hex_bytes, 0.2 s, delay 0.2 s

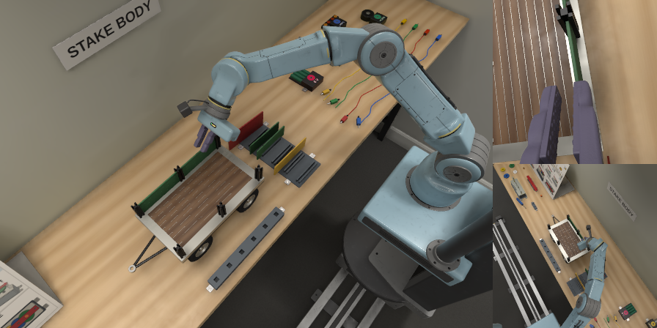R -134 716 491, -47 72 -52, -74 0 67, 12. Base. Camera 1740, -2 86 51, 100 2 0

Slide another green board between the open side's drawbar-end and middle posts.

67C7066A9800800800D54800800800
